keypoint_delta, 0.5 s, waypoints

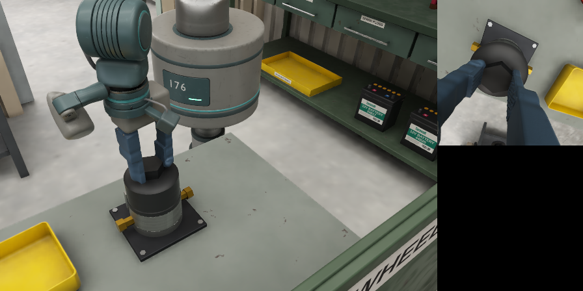R -128 429 465, 0 100 1, -73 1 -68, 38. Base. Camera 567, 1 62 78, 100 -1 0

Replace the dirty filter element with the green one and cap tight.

R510499494468501508533501492 B500500500
